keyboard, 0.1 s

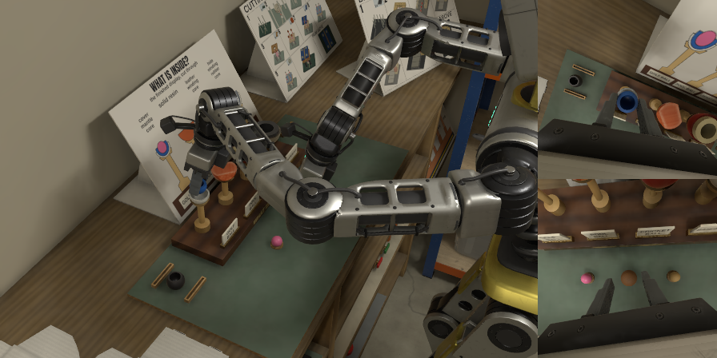R 65 908 1014, -33 94 10, 29 0 96, 48. L -144 826 953, -25 96 8, 30 0 95, 34. Base. Camera 992, 0 65 76, 100 0 0

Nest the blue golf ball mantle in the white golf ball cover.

R> f3 s1 L> x5
